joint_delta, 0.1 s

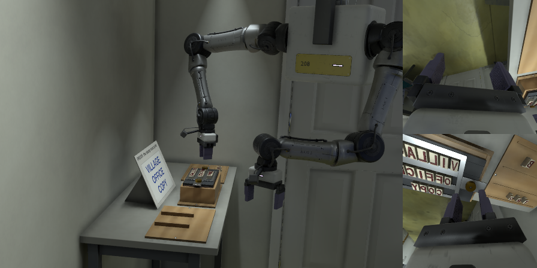R joints -37 88 -38 117 29 -32 96, 122 -482 141, 0 -1 -100, -54 -84 0, 36. L joints 21 -1 -42 80 14 -96 41, 449 -2 139, 0 0 -100, 0 -100 0, 94. Torso joints 596. Base. Camera 1644 666 612, -78 -60 -19, -62 79 3

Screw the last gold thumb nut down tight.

R492536495570454470578514 L499501500502500499500500 B500500500
